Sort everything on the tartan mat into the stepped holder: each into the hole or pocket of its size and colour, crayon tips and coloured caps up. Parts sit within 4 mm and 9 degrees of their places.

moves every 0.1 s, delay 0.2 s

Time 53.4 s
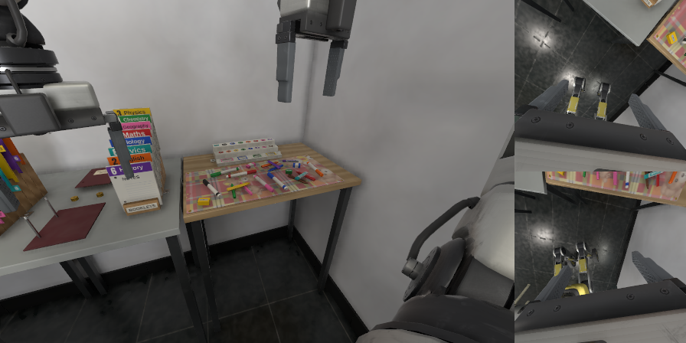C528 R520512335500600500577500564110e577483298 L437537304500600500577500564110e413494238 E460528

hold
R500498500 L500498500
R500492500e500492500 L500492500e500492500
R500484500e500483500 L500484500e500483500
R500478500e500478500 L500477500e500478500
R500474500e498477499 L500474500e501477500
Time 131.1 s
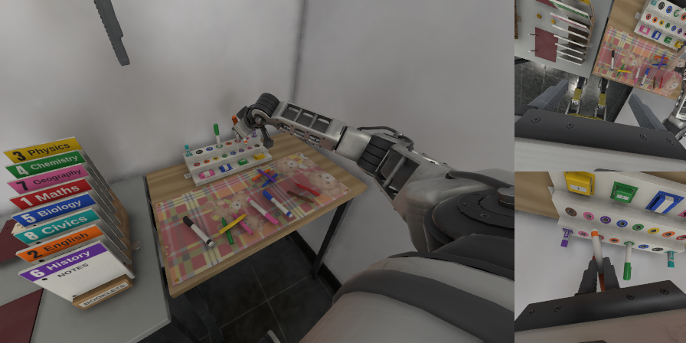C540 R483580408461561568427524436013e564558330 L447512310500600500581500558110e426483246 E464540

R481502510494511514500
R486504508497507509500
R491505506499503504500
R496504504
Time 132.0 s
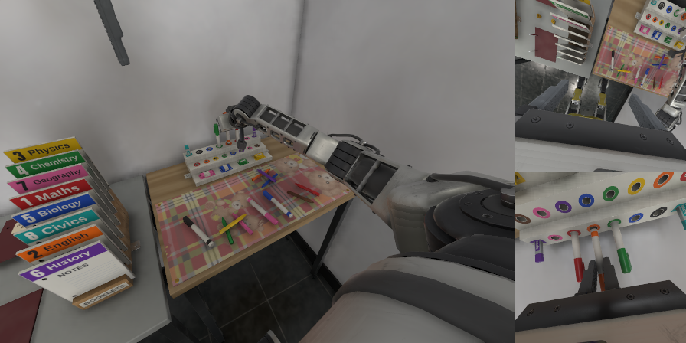C540 R473582413459559570414500450013e552561331 L447512310500600500581500558110e426483246 E464540

R499503500
R499505500
R500507500
R500509500
R500513500
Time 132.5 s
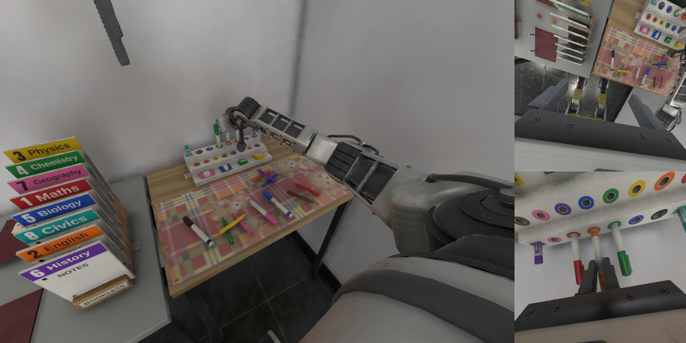C540 R473584413459559570414500449013e552562331 L447512310500600500581500558110e426483246 E464540

R500515500
R500512500
R500508500
R500504500
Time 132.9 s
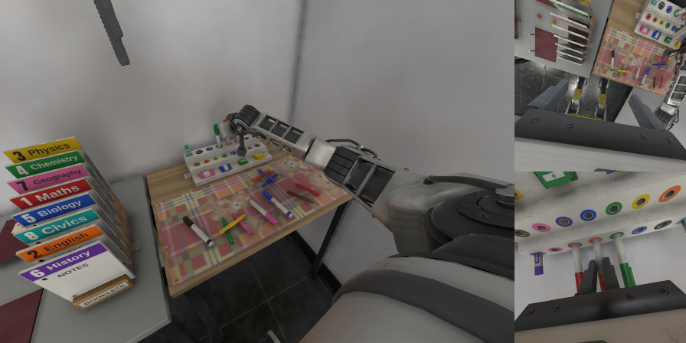C540 R473590413459559570414500450013e551564330 L447512310500600500581500558110e426483246 E464540

hold
hold
R500500500500500500512
hold
hold
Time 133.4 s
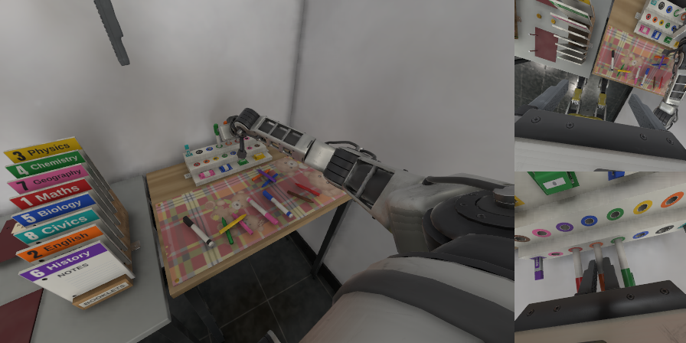C540 R473591413459559570414500449013e551564330 L447512310500600500581500558110e426483246 E464540

hold
R501499499
R505495492
R509491483499500500500
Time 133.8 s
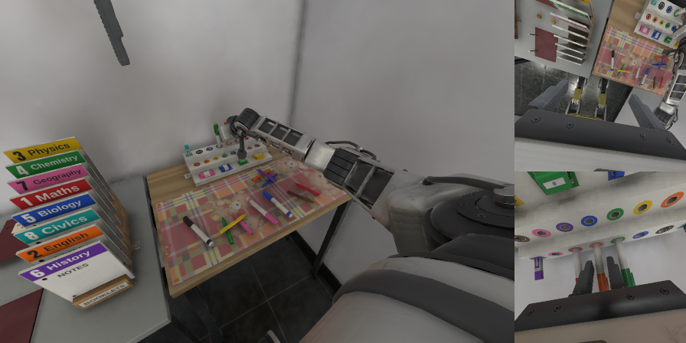C540 R473591413459559570414500449025e552564330 L447512310500600500581500558110e426483246 E464540

R514490472497499498500
R518492461496498496500
R522496453494497495500
R524501447492496495500e538490492
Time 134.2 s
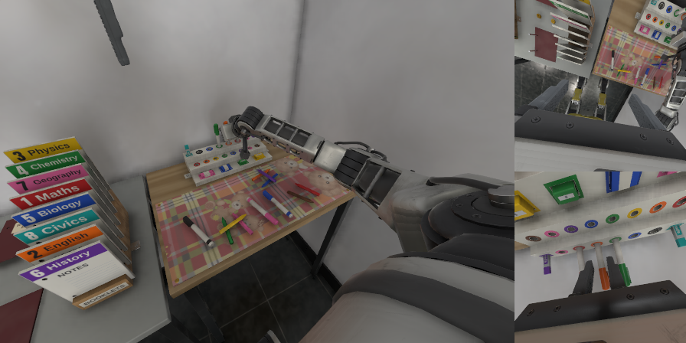C540 R479587401460562567414501448025e562564328 L447512310500600500581500558110e426483246 E464540

R524506445492495494500e537488491
R523509445492495494500e533488490
R523512445492495494500
R523513445491495494500
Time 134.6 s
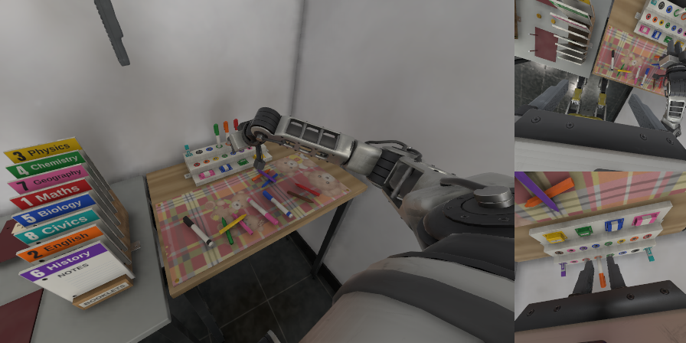C540 R489588378461572558418502443025e578560324 L447512310500600500581500558110e426483246 E464540

R523516446491495494500
R522518447491495494500
R519519452492495495500
R516519460493496496500
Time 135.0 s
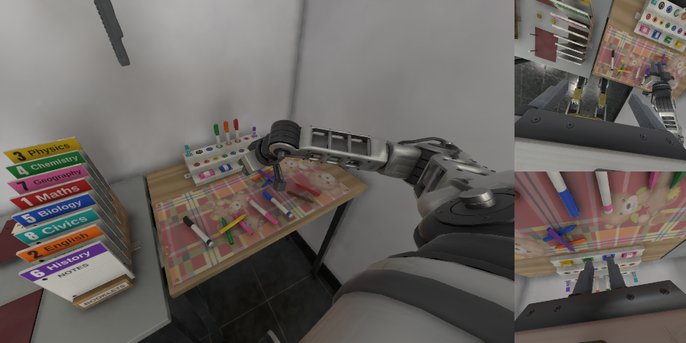C540 R499595354464582546423502437025e590554319 L447512310500600500581500558110e425483246 E464540

R513518470494497497500
R509517479496498497500
R504513488
R502510495
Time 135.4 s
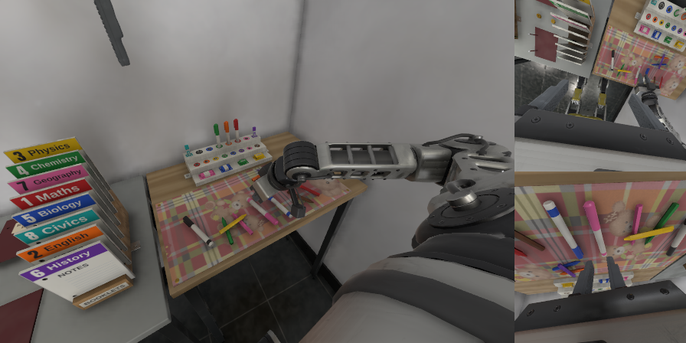C540 R505602341467587537426500433025e595551316 L447512310500600500581500558110e425483246 E464540

hold
hold
hold
R500508501500500500503
